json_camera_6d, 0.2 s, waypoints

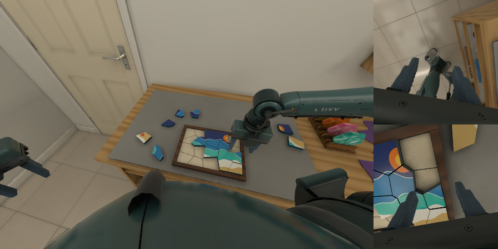R 205 88 488, 0 68 74, 98 16 -14, 63. L -399 144 325, 0 67 74, 71 -52 47, 56. Base. Head -13 48. Camera 486, 0 -67 -74
{"right": {"position": [0.205, 0.088, 0.488], "rotation": [0.217, -0.720, 0.660, 0.976, 0.162, -0.144], "gripper": 0.063}, "left": {"position": [-0.399, 0.144, 0.325], "rotation": [-0.704, -0.526, 0.477, 0.710, -0.525, 0.469], "gripper": 0.056}, "base": [0.000, 0.000, 0.000], "head": [-0.226, 0.836]}

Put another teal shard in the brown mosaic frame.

{"right": {"position": [0.232, 0.052, 0.518], "rotation": [0.200, -0.722, 0.662, 0.980, 0.150, -0.133], "gripper": 0.063}, "left": {"position": [-0.399, 0.144, 0.325], "rotation": [-0.704, -0.526, 0.477, 0.710, -0.525, 0.469], "gripper": 0.056}, "base": [0.000, 0.000, 0.000], "head": [-0.226, 0.836]}
